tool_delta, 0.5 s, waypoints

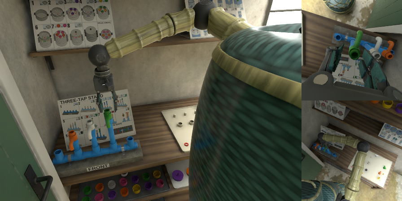R -211 390 667, 0 100 -2, -98 -1 -22, 52. Base. Camera 722, -2 48 88, 100 4 0

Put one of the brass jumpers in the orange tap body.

R501389518500500503476 B500500500
